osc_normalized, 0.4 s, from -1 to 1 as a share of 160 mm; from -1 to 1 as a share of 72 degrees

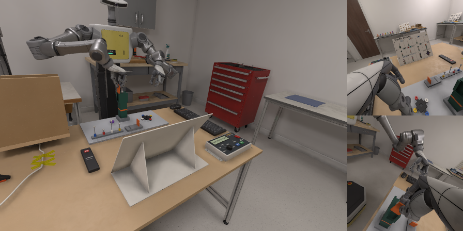R 573 -154 258, -15 5 -99, 3 100 4, 0, tips 17 42 134, 26 56 135, 7 57 135, -11 46 60. L 596 80 244, 0 -41 -91, -100 0 0, 22, tips 15 -24 122, 17 -78 123, 7 -47 80, -11 -44 71. Base. Camera 1585 -525 557, -70 58 -42, 60 80 10

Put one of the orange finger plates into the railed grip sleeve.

[-0.044, 0.000, -0.037, 0.000, -0.092, 0.001, 1.00, 0.001, 0.002, 0.004, 0.000, 0.000, 0.000, 0.000, 0.000, 0.000, 0.000, 0.000, 0.000, 0.000, 0.000, 0.000, 0.000, 0.000, 0.000, 0.57, 0.000, 0.000, 0.000, 0.000, 0.000, 0.000, 0.000, 0.000, 0.000, 0.000, 0.000, 0.000, 0.000, 0.000, 0.000]
